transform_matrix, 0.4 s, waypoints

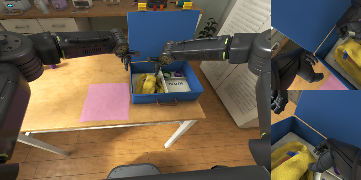R 610 -160 81, -13 10 -99, 99 -10 -14, 35, tips 12 16 104, 18 63 105, 3 63 105, -10 63 102, -23 65 92. L 616 -1 132, -10 3 -99, -96 25 10, 33, tips 13 -16 104, 18 -62 105, 3 -62 105, -11 -63 102, -23 -64 92. Base. Camera 130 -6 540, 62 -5 -79, -8 -100 0
right matrix: 0.109 0.985 -0.132 0.610 0.991 -0.097 0.095 -0.160 0.081 -0.141 -0.987 0.081; gripper: 0.035; thumb: 0.012 0.016 0.104; index: 0.018 0.063 0.105; middle: 0.003 0.063 0.105; ring: -0.010 0.063 0.102; little: -0.023 0.065 0.092
left matrix: -0.248 -0.964 -0.098 0.616 -0.969 0.246 0.028 -0.001 -0.003 0.102 -0.995 0.132; gripper: 0.033; thumb: 0.013 -0.016 0.104; index: 0.018 -0.062 0.105; middle: 0.003 -0.062 0.105; ring: -0.011 -0.063 0.102; little: -0.023 -0.064 0.092
base: 0.000 0.000 0.000

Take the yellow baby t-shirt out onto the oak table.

right matrix: 0.121 0.984 -0.131 0.612 0.990 -0.110 0.088 -0.157 0.072 -0.140 -0.988 0.029; thumb: 0.013 0.016 0.104
left matrix: -0.247 -0.964 -0.098 0.616 -0.969 0.246 0.028 -0.002 -0.003 0.102 -0.995 0.132; thumb: 0.012 -0.017 0.104; ring: -0.010 -0.062 0.102
